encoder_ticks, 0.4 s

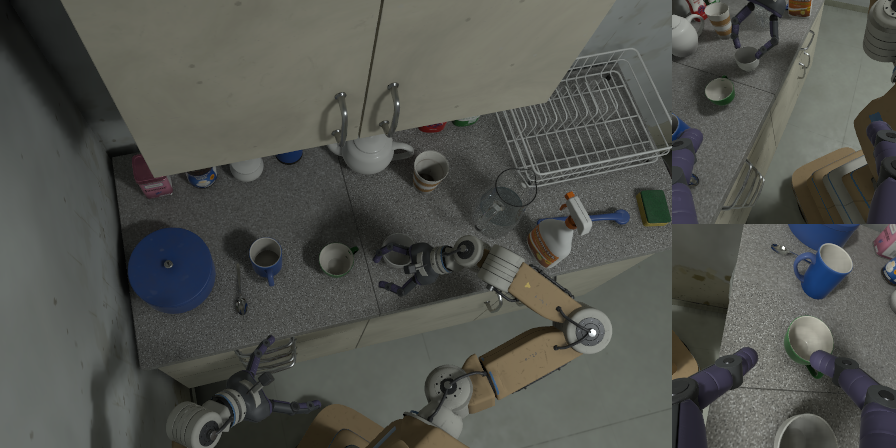R joints 75 130 -55 131 -47 34 157, 278 -458 179, 64 35 -68, 68 -68 28, 41, tips 0 -29 146, 0 29 146. L joints 140 -2 -120 67 24 62 -133, 316 -142 353, -30 -70 -64, -93 38 3, 126, tips 0 75 146, 0 -74 147. Torso joints 431. Camera 216 -25 1554, 14 -32 -94, -85 -52 5
2898,3526,1426,3533,1515,2438,3833,41,0,-29,146,0,29,146,3640,2024,678,2812,2319,2756,534,126,0,75,146,0,-74,147,431

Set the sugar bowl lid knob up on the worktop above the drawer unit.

2893,3537,1448,3531,1520,2455,3843,41,0,-29,146,0,29,146,3652,2024,690,2805,2310,2766,538,126,0,75,146,0,-74,147,402
